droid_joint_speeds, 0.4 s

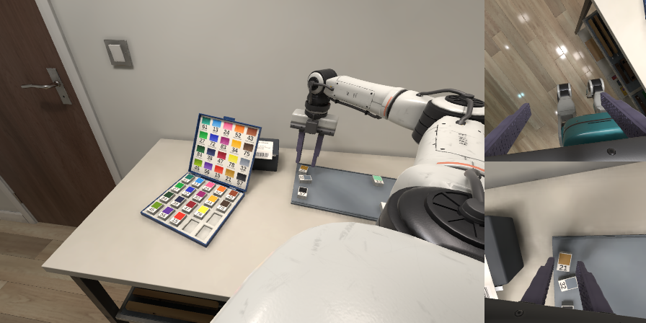R joints 89 98 -89 74 -90 90 57, 291 -692 56, 0 0 -100, -99 -15 0, 40. L joints 138 32 -91 110 -42 98 -98, 288 100 318, 0 0 -100, 0 -100 0, 128. Torso joints 290. Base. Head -55 35. Camera 121 -72 476, 47 -67 -57, -82 -57 0

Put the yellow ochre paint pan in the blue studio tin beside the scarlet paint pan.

[-0.01, 0.00, -0.01, 0.02, 0.01, -0.02, 0.01, 0.69, 0.00, 0.00, 0.00, 0.00, 0.00, 0.00, 0.00, 0.00, 0.000, 0.000, 0.000, 0.000, 0.00, 0.00]
